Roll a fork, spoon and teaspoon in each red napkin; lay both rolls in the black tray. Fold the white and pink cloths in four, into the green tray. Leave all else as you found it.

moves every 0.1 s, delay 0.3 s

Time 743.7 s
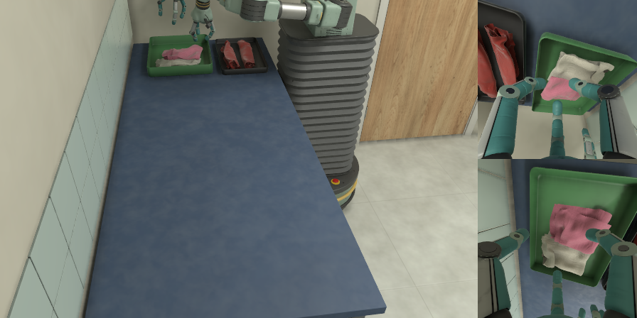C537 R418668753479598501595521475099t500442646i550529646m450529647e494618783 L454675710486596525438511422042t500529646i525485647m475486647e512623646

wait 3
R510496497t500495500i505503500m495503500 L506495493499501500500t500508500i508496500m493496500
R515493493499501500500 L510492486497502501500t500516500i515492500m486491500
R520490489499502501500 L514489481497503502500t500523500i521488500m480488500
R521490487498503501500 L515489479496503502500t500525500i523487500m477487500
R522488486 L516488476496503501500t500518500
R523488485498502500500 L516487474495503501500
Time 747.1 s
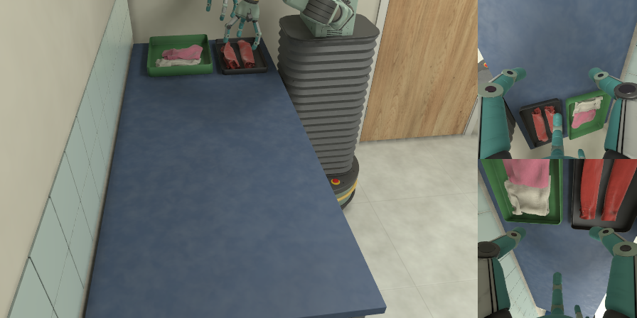C537 R478651713474596490588520457110t500437646i555532646m445532647e499604788 L498653642475597497418477447109t500563647i554469647m445469647e564608596

R500498501
R499498502 L501498502
hold
hold
L501498501
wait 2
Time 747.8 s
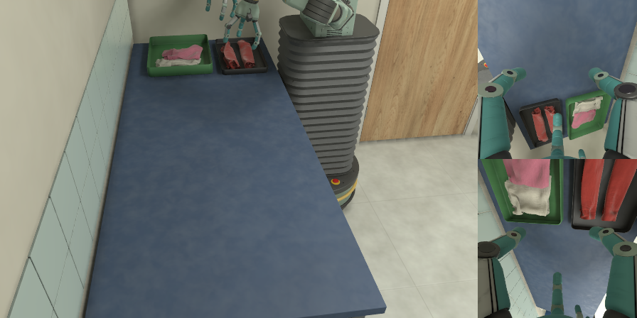C537 R477651713474596490588520458110t500437646i555532646m445532647e499604788 L498653642475597497418477447109t500563647i554469647m445469647e563607597

hold
hold
hold
hold
hold
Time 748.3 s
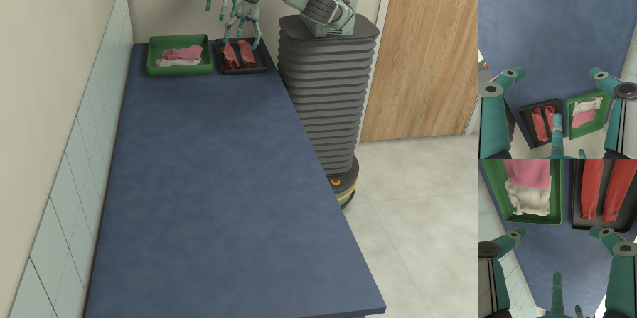C537 R477651713474596490588520458110t500437646i555532646m445532647e499604788 L498653642475597497418477447109t500563647i554469647m445469647e563607597

hold
hold
hold
hold
hold
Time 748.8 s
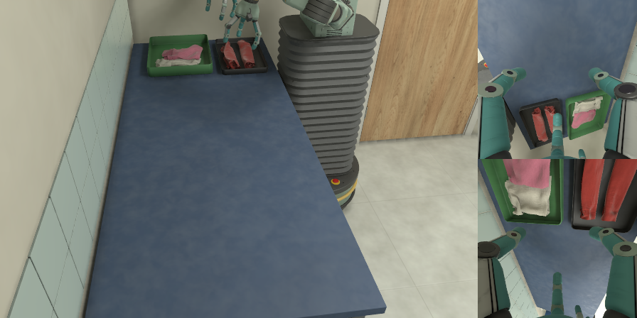C537 R477651713474596490588520458110t500437646i555532646m445532647e499604788 L498653642475597497418477447109t500563647i554469647m445469647e563607597

done
